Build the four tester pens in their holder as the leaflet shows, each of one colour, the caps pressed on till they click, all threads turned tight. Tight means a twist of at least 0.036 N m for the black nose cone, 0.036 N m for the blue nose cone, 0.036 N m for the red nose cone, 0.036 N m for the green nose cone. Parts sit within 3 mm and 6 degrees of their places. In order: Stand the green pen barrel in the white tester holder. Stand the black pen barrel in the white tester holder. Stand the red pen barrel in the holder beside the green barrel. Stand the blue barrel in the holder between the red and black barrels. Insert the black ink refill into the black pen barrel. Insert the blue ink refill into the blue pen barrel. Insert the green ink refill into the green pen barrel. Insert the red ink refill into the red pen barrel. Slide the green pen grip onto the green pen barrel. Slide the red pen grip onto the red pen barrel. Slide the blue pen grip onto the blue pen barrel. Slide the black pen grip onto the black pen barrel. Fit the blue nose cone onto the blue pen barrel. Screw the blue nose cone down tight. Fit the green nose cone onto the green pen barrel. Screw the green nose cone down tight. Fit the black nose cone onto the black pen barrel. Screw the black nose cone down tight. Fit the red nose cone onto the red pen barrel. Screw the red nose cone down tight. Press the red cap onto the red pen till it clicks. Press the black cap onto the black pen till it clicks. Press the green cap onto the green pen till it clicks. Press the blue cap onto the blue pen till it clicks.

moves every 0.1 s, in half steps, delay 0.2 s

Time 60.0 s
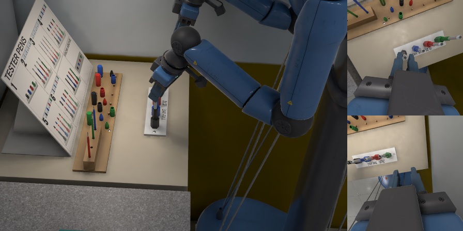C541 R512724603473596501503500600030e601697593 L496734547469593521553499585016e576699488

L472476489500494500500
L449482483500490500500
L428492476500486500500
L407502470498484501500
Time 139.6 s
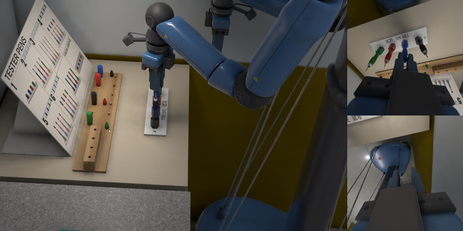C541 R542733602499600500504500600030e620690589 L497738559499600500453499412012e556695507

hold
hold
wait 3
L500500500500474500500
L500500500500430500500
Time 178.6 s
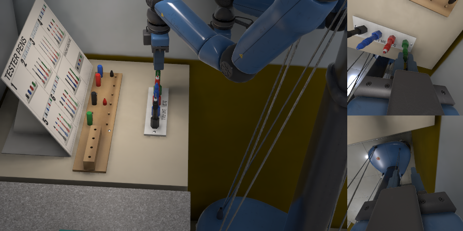C541 R545744603499600500504500600030e624688588 L498738585501600500510500600012e548688523

L500500500500606500500
L500500500500606500500
L500500500500606500500
L500500500500606500500
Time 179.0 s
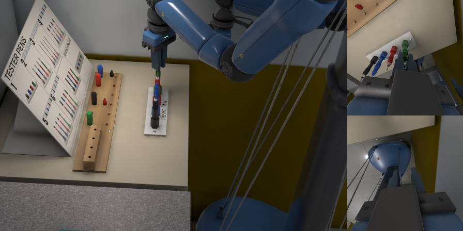C541 R545744603499600500504500600030e624688588 L498738584501600499580500560012e548687523

L501500502500608500500
L501500502501608502500
L500500500501606502500
L498500501500606500500
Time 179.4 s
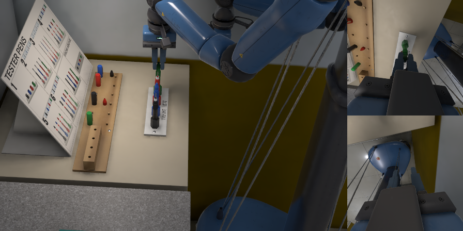C541 R545744603499600500504500600030e624688588 L498738585500600499598500481012e548688523

L498500501500606500500
L500500500500606500500
L500500500500608500500
L500500500500608500500
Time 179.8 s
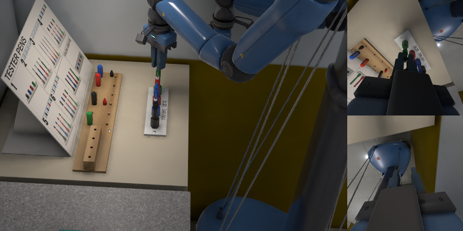C541 R545744603499600500504500600030e624688588 L498738585499600499562500421012e548688523

L500500500501606502500
L500500500503606501500
L500500500500598500500
L500500500500560500500
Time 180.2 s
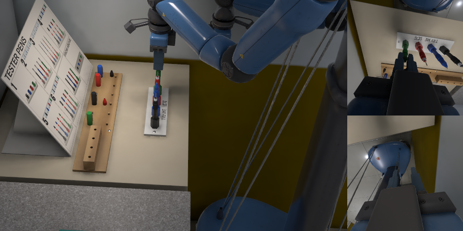C541 R545744603499600500504500600030e624688588 L498738585499600500473500404012e548688523

L500500500500520500500
hold
L500500500500500500500
hold
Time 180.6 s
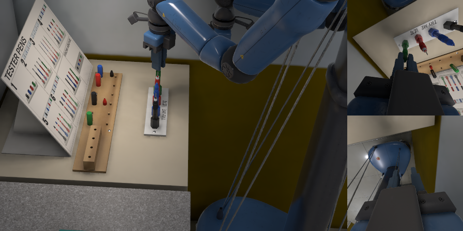C541 R545744603499600500504500600030e624688588 L498738585499600500440500420012e548688523

L500500500500500500507
hold
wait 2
L500500500500492500500
L500500500500454500500
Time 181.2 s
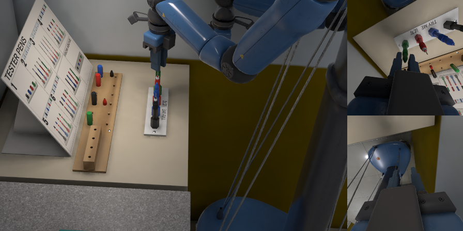C541 R545744603499600500504500600030e624688588 L498738585499600500440500420019e548688523

L500500500500414500500
L500500500500396500500
L500500500500394500500
L500498500500394500500
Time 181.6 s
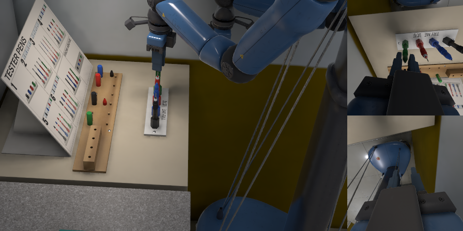C541 R545744603499600500504500600030e624688588 L498738585499600500491500400019e548688523

L500498500500394500500
L502500499500392500500
L502500499500392500500
L500500500500394500500
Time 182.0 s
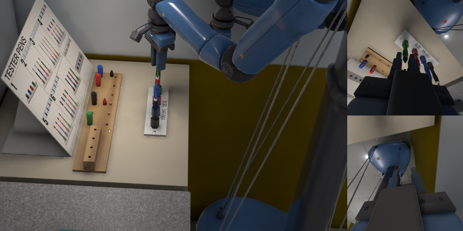C541 R545744603499600500504500600030e624688588 L498738585499600500567500426019e548688523

L500500500500394500500
L500500500500392500500
L502500499499392498500
L500498500499394498500
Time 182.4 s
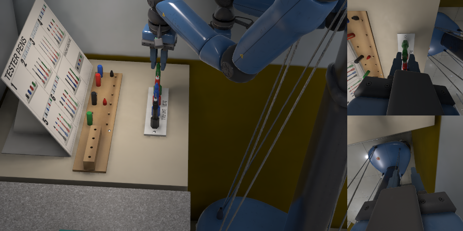C541 R545744603499600500504500600030e624688588 L498738585500600499600500500019e548688523

L500498500500394500500
L500500500500394500500
L500500500500394500500
L500500500500394500500
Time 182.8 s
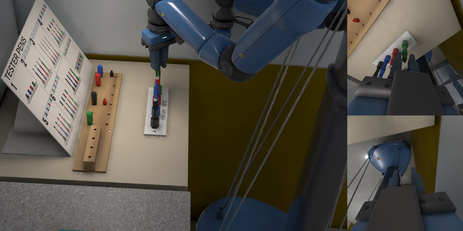C541 R545744603499600500504500600030e624688588 L498738585501600499568500573019e548687523

L502500499500392500500
L500500500500392500500
L500498500500394500500
L500498500500394500500
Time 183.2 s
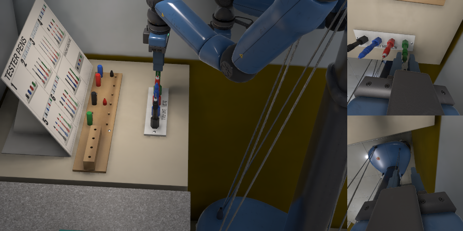C541 R545744603499600500504500600030e624688588 L498738585501600500492500600019e548687523

L500500500500394500500
L500500500500394500500
L500500500500392500500
L500500500500394500500
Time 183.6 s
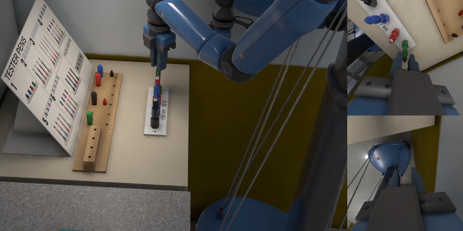C541 R545744603499600500504500600030e624688588 L498738585501600500421500562019e548688523

L500500500500394500500
L500500500500392500500
L500500500500400500500
L500498500500440500500
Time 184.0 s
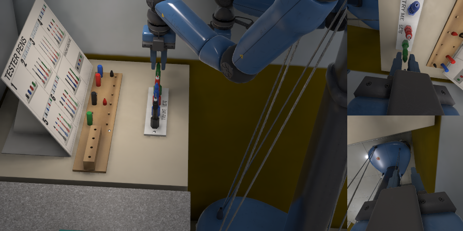C541 R545744603499600500504500600030e624688588 L498738585500600501401500483019e548688523

L500498500500480500500
hold
hold
L500500500501502502496
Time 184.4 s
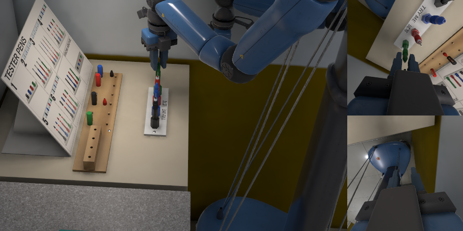C541 R545744603499600500504500600030e624688588 L498738585500600501410501457019e548688523

hold
L502500499500500500500
hold
L500500500500500500496
hold
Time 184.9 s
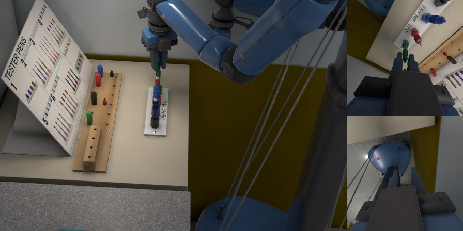C541 R545744603499600500504500600030e624688588 L498738585500600501409500458015e548688522

L500500500500500500497
hold
L500500500500508500500
L500500500500548500500
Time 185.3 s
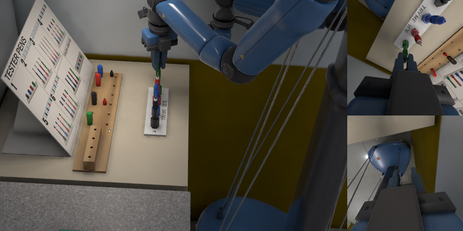C541 R545744603499600500504500600030e624688588 L498738585500600501409500458012e548688522

L500500500500590500500
L500500500500606500500
L500500500500610500500
L500500500500612500500
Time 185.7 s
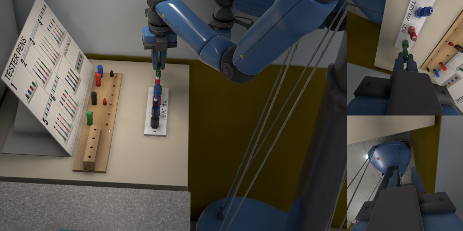C541 R545744603499600500504500600030e624688588 L498738585500600501400500503012e548688522

L500500500500612500500
L500500500501610502500
L500500500501610502500
L500500500500612500500
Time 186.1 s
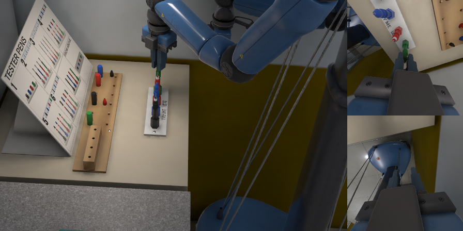C541 R545744603499600500504500600030e624688588 L498738585501600500437500578012e548688523

L500500500500612500500
L500500500500610500500
L500500500500610500500
L500500500500612500500
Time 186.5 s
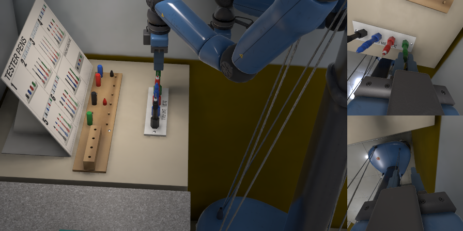C541 R545744603499600500504500600030e624688588 L498738585501600500518500598012e548687523

L500500500500612500500
L500500500500612500500
L501500502500610500500
L501500502500610500500
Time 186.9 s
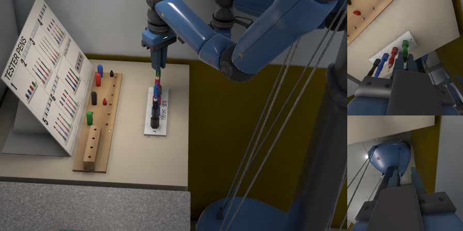C541 R545744603499600500504500600030e624688588 L498738584500600499587500550012e548687523

L500500500500612500500
L500500500502612499500
L500500500502610499500
L500500500500610500500
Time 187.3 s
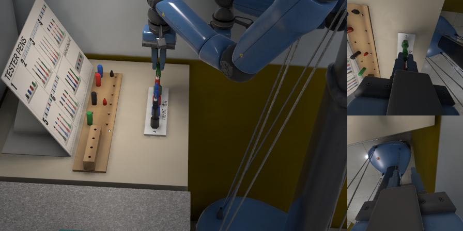C541 R545744603499600500504500600030e624688588 L498738585500600499594500467012e548687523

L500500500501612502500
L500500500501612502500
L500500500500610500500
L500500500500610500500
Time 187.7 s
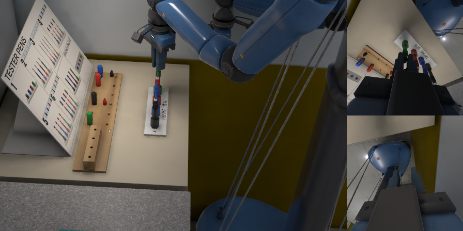C541 R545744603499600500504500600030e624688588 L498738585499600500537500407012e549688523

L498500501500604500500
L499500503500564500500
L501500502500522500500
hold
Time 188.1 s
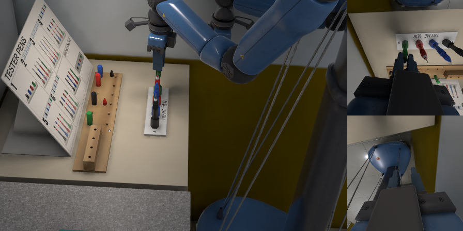C541 R545744603499600500504500600030e624688588 L498738585499600500461500408012e548688523

hold
L500500500500478500500
L500500500500458500500
L500500500500470500500
